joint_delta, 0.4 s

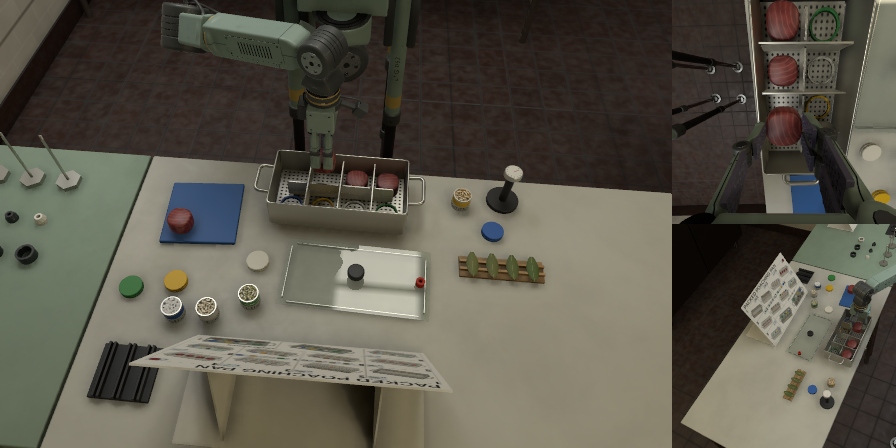R joints 72 108 -58 129 -56 102 -23, 528 -7 122, 0 -1 -100, 100 -2 0, 44. Torso joints 609. Base. Camera 1271 95 933, -57 -6 -82, -10 99 0

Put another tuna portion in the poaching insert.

R497494497502497497493499 B500500500
